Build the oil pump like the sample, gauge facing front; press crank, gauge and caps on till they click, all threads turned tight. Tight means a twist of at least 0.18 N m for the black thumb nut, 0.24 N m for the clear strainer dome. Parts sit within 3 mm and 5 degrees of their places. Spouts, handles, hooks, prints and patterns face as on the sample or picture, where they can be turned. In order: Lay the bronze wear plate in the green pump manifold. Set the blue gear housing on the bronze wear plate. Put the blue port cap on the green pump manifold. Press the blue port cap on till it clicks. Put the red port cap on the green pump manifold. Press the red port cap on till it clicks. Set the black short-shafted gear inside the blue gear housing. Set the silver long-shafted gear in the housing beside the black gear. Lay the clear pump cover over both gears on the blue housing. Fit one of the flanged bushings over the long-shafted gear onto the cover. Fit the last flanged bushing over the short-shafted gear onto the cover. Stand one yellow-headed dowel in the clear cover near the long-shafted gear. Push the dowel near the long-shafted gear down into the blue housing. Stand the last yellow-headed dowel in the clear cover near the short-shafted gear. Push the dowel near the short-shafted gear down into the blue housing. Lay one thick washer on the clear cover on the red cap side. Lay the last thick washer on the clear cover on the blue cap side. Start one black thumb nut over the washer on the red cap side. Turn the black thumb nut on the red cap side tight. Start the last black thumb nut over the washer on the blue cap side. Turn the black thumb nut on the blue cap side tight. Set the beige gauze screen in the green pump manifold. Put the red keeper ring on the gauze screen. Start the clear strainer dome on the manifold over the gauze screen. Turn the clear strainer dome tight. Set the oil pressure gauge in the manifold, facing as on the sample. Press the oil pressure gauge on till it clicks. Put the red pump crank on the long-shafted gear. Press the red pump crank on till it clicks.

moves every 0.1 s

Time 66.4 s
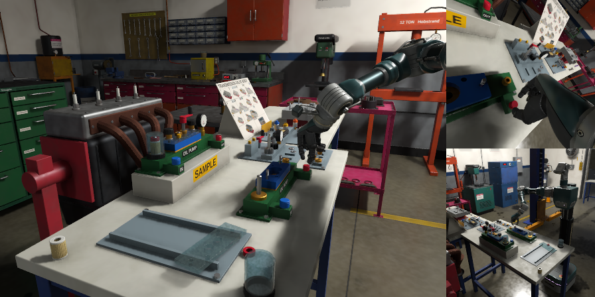C516 R566578496500600501473500596015t515526625i515567626m506544573r490541565l479539559e646503501

hold
Rm500499501
Rr500500501
hold
Rt500496501i500506501m500500505
Rt500485502i500517502m499504521
Rt500472501i503528501m498525543
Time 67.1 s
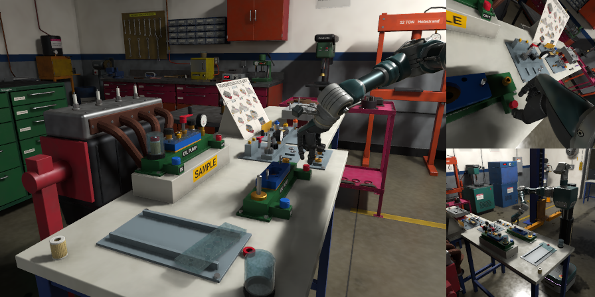C516 R566578496500600500473500596023t515522626i515574627m506543581r490540566l479539560e646503501

Rt500467498i506530498m498548544
Rt500476496i505521496m500557528
Ri506511497m502536509
Rm502520501
hold
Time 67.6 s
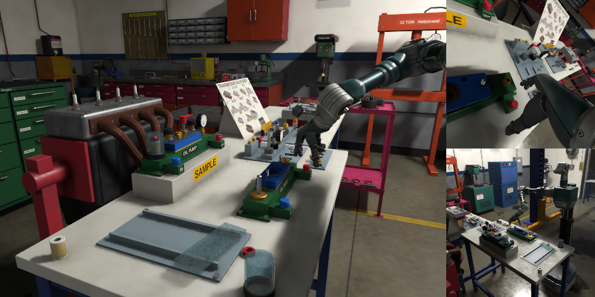C516 R566578496500600500473500596096t515489623i523604625m506602626r490540566l479539560e646503501

Ri501502499
R501499499t500510502i500495501m500493500
R501498498502500501500t500515502i500489501m500488500
R502497497t500515501i500491500
R502498497502500500500t500510500m500489500
